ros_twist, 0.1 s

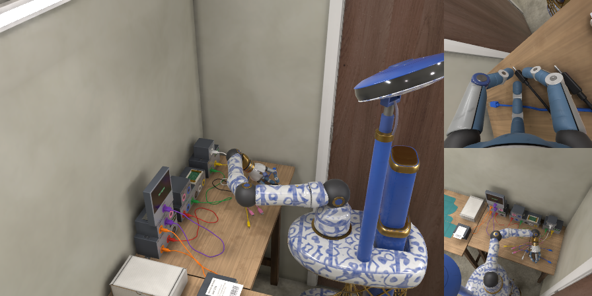R 329 -304 858, -71 -22 -67, 64 20 -74, 19, tips 0 -17 147, 16 8 147, -16 8 147. Base. Camera 140 1453 2189, 20 -82 -54, -98 -21 -4

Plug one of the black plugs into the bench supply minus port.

twist: {linear: {x: -0.002, y: 0.001, z: -0.014}, angular: {x: 0.04, y: -0.01, z: 0.00}}
gripper: {position: 0.010}
thumb: {thumb_x: 0.000, thumb_y: 0.015, thumb_z: 0.004}
index: {index_x: -0.012, index_y: -0.006, index_z: 0.001}
middle: {middle_x: 0.012, middle_y: -0.006, middle_z: 0.001}
cmd_vel: {linear: {x: 0.000, y: 0.000}, angular: {z: 0.00}}
